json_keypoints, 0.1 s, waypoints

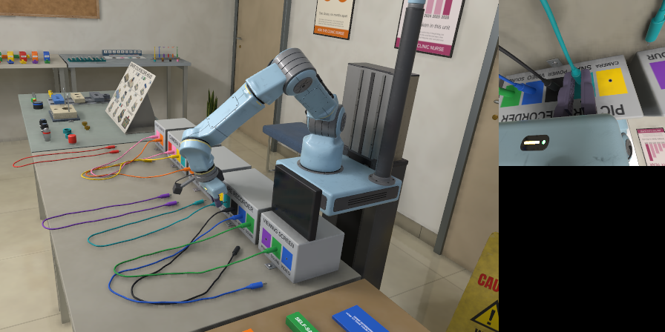R 515 84 57, -34 0 -94, 0 -100 0, 11. Base. Camera 1020 1116 630, -48 -80 -37, -87 49 7
{"arm": {"points": [555.6, 83.5, 170.4, 514.8, 99.4, 57.5, 515.0, 68.2, 57.4]}, "base": [0.0, 0.0, 0.000]}

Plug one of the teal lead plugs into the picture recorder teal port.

{"arm": {"points": [544.2, 83.5, 170.6, 503.3, 93.4, 57.7, 503.7, 73.1, 57.6]}, "base": [0.0, -0.6, 0.000]}
